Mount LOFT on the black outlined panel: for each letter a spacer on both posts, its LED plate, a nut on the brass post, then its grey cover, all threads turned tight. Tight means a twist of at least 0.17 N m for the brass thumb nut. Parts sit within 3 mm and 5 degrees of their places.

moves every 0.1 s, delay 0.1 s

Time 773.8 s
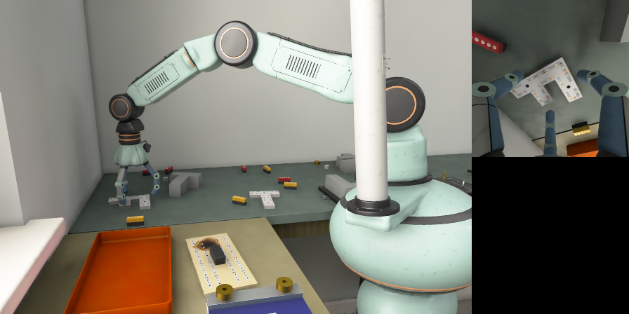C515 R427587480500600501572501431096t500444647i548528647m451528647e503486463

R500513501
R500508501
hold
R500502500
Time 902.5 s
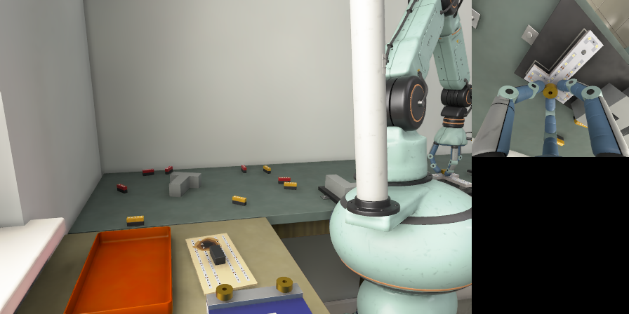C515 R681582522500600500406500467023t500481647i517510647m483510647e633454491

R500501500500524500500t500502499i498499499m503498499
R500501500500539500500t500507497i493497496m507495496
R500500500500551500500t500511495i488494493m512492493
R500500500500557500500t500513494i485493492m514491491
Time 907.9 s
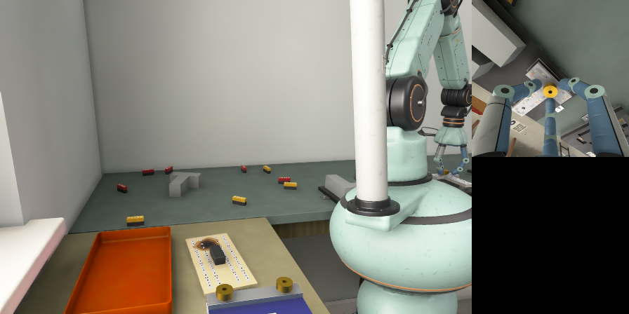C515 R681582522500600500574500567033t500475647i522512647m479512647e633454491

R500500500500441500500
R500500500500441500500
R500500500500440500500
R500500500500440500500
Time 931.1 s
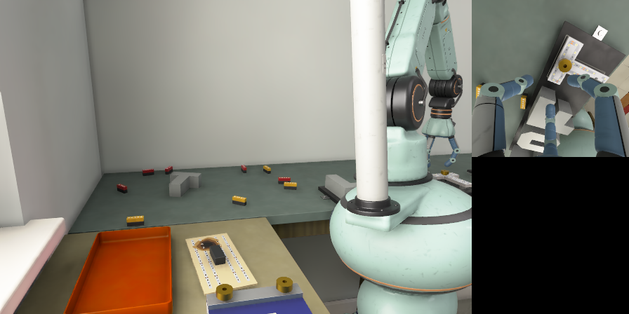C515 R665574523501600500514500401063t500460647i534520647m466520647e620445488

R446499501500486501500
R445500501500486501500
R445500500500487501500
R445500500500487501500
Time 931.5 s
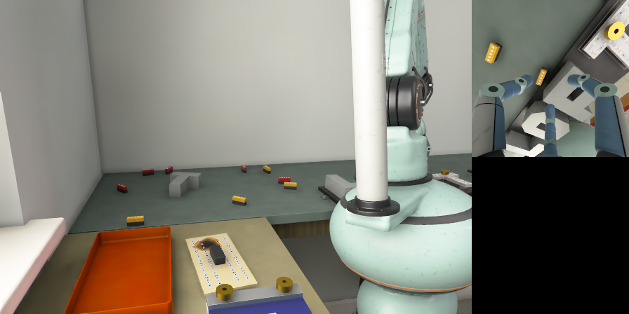C515 R641574523501600500535500406064t500460647i535520647m466520647e606440487

R446500500500487501500
R446500500500487501500
R445500500500487501500
R445499500500486501500
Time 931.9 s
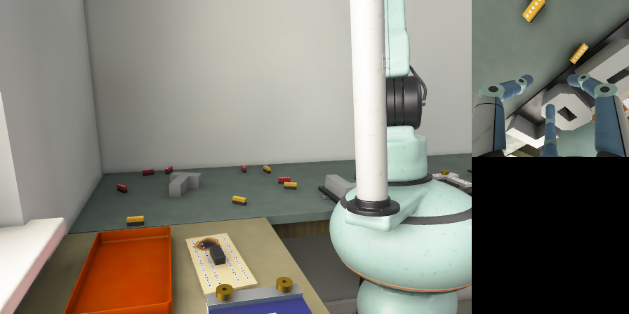C515 R617574524501600500553500415064t500460647i535520647m466520647e594437485

R447499500500486501500
R447500499500487501500
R447500499500487501500
R446500499500487501500
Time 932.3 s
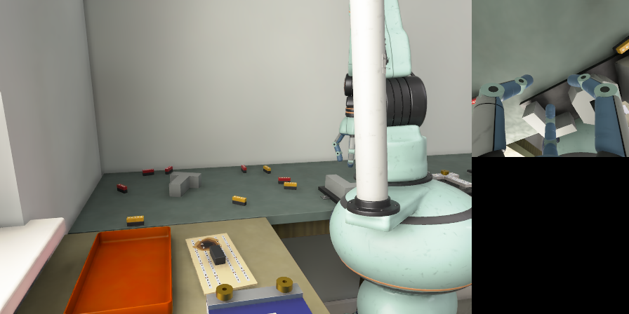C515 R594574523501600500569499428064t500460647i535520647m466520647e583435482

R446500500500487501500
R446500499500487501500
R446500499500487501500
R445500499500487501500
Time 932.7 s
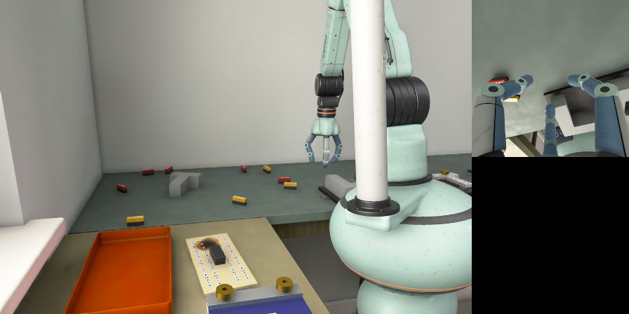C515 R570574523501600501582499443064t500460647i535520647m466520647e573435480

R446500499500487501500
R446500499500487501500
R446500498500487501500
R445500498500487501500
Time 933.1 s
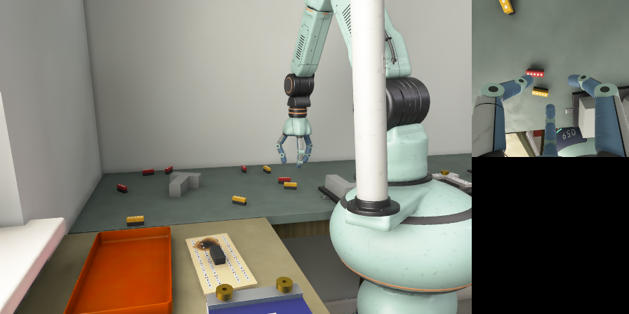C515 R547574522501600501592500460064t500460647i535520647m466520647e564437479

R444500498499486501500
R445500498499486501500
R446500498500487501500
R446500497500487501500
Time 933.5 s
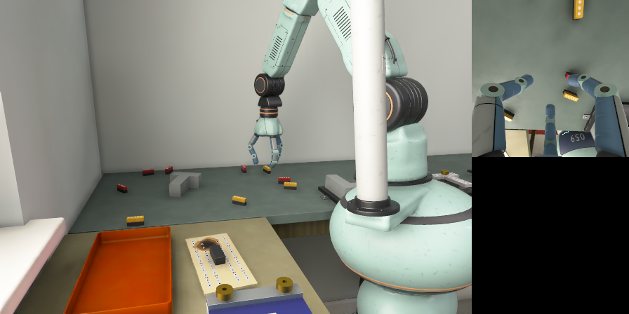C515 R523574521501600500598499480064t500460647i535520647m466520647e554441480

R446500496500487501500
R445501496500486501500
R445500497500486501500
R446500496500487500500
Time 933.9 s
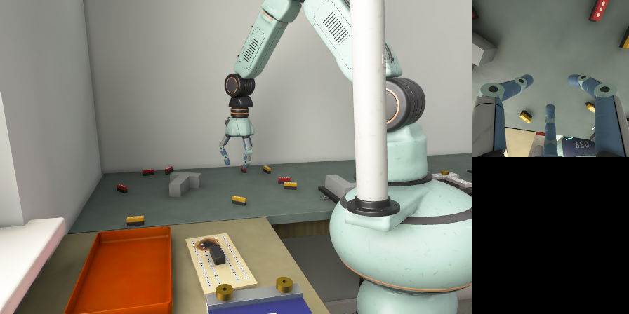C515 R499574520501600500600499500064t500460647i535520647m466520647e543447480

R446500495500487500500
R447501495500487501500
R447502496500487501500
R447504496500487501500
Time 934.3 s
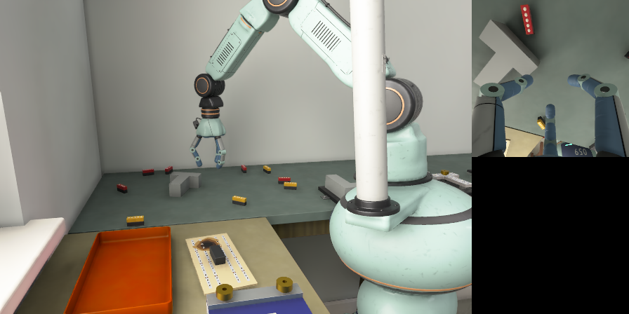C515 R476575518501600501598499520064t500460647i535520647m466520647e531456480

R456507496500489501500
R466509496500491501500
R478509498500495501500
R489509499500498501500
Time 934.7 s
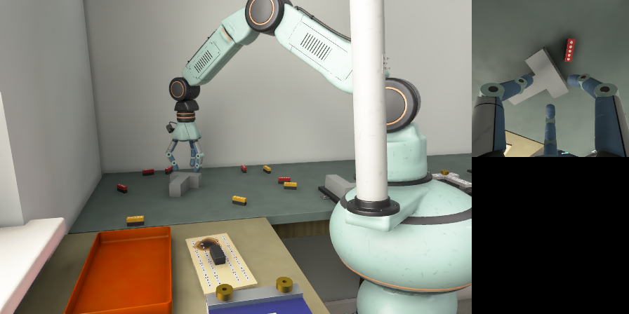C515 R460578517501600500594499533064t500460647i535520647m466520647e522466480

R496506500
hold
hold
hold
R501509500
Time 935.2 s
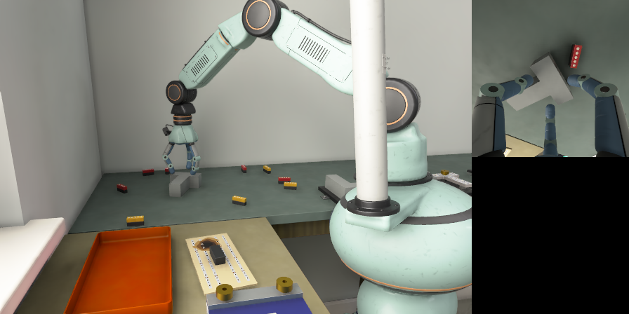C515 R459580517500600501594500533064t500460647i535520647m466520647e521467481

R500518500
R500518500
R500511500
R501506500
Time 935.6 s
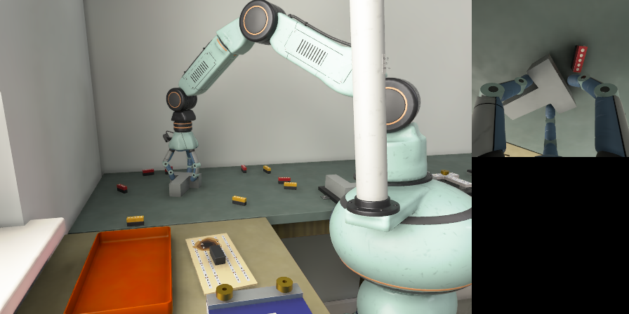C515 R459586517500600500594500533064t500460647i535520647m466520647e520471482

hold
hold
hold
Rt500512500i490494500m510494500
Rt500506498i492495498m507496498
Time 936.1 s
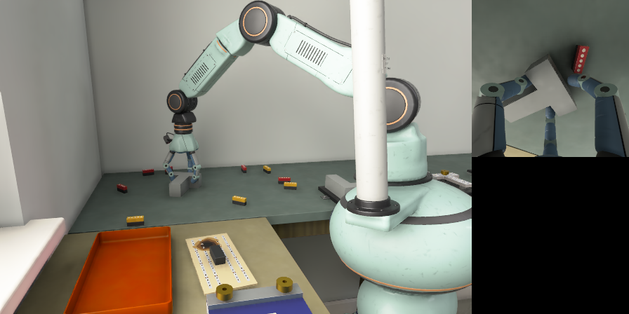C515 R459587517500600500594500533059t500463647i533519647m468519647e519471482

Rt500503500i497498500m503498500
Rt500500501m504498500
Rt500499501m503499501
Rm504498500
Rt500509497i488494496m510495496
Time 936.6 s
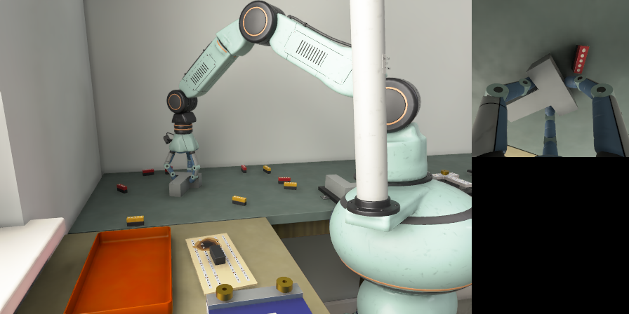C515 R459587517500600500594500533051t500466647i530517647m473515647e519471482

Rt500519493i477487490m520489490
Rt500525490i469483484m528485484
Rt500521491m526487486
R500499500
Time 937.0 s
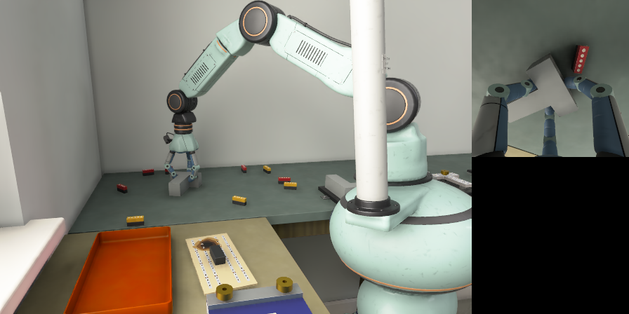C515 R459587517500600500594500533043t500471645i528516646m476512645e519471482

Ri471482485
R500495500
R500490500
R503483500
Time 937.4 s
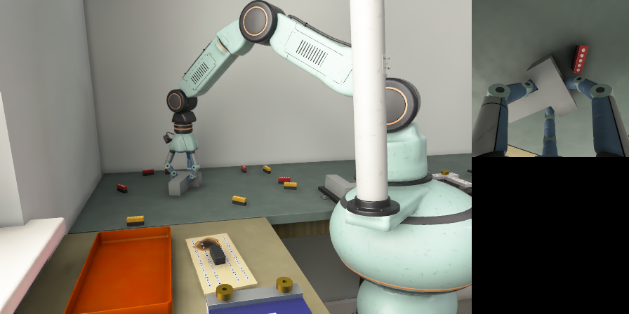C515 R459585517500600500594500533043t500472645i528516646m476512645e520469481

R508475501500499500500
R518470503m526488487
R533470505500498500500
R544476507
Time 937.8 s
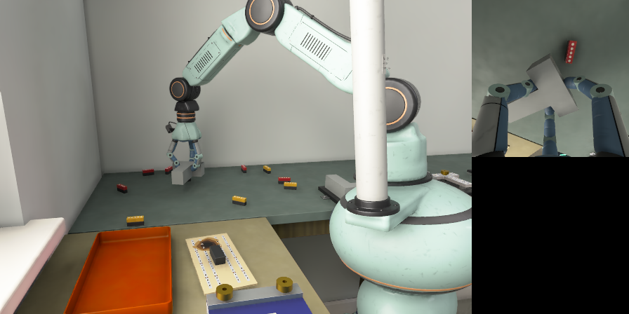C515 R465574517500600501594500534043t500472645i528516646m476512645e528459480

R550484508500498499500
R552492507500497499500
R554497507500497499500
R554499507499497499500
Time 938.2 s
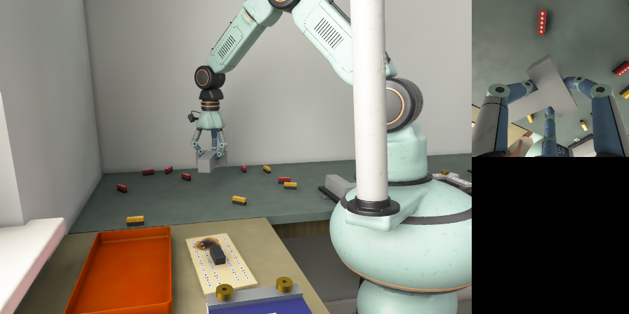C515 R487568520500600501592500538043t500472645i528516646m476512645e541448479

R554500507m526489487
R553500506500498499500
R554500505500497500500
R554500505500497500500
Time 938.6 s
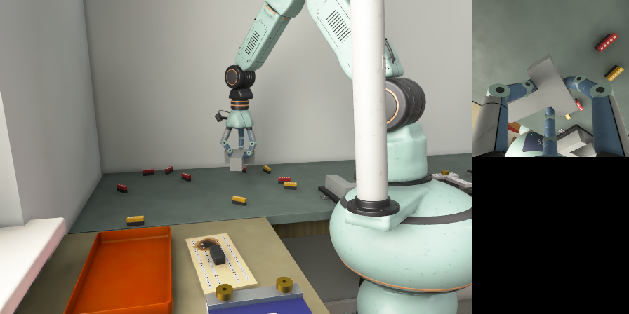C515 R511568523500600500591500542043t500472645i528516646m476513645e553441478

R553500505500497499500
R554500505500497499500
R553500504500498499500
R554499504500498499500
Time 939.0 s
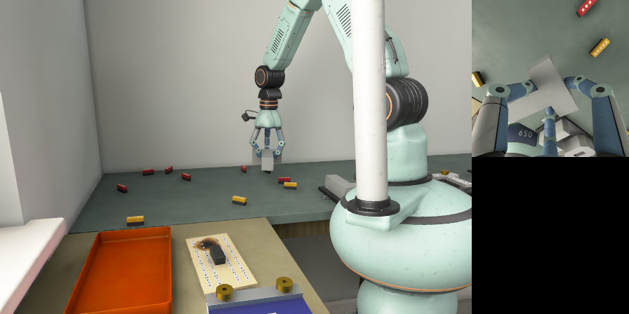C515 R537568525499600500589500546043t500472645i528516646m476513645e563436477

R555499503500497499500
R555500503500497499500
R553500502500497499500i470483484m527490487
R554500502
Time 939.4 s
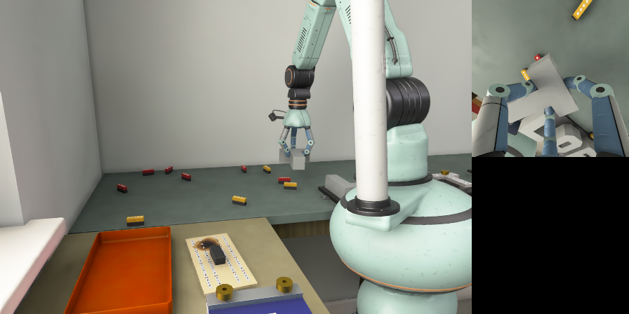C515 R558568526500600500587500549043t500472645i528516646m476513645e571434476

R554500502500498499500
R554500502500497499500
R554500502500497499500
R554500501500497499500
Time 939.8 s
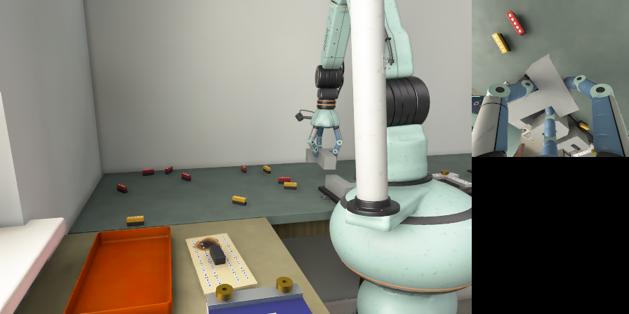C515 R582568526499600500585500553043t500472645i528516646m476513645e579433477

R555500501500497499500
R554500500500498499500
R555500500500498499500
R556500500500497499500
